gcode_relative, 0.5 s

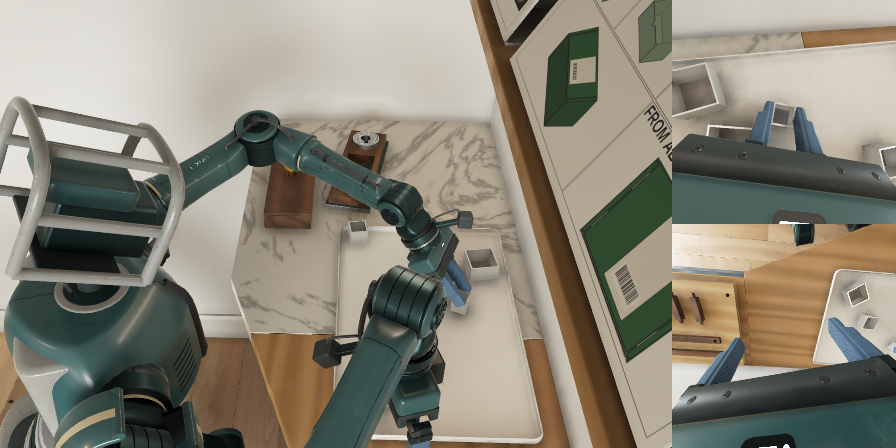R 370 -300 247, 0 0 -100, 0 100 0, 110. L 629 51 45, 47 -39 -79, -63 -78 1, 27. Base. Camera 162 -763 986, 21 73 -65, 96 -27 0

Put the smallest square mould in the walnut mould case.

T2 G91 G1 X-4.0 Y36.3 Z69.5 A-0.1 B-0.1 C8.1 S18.9
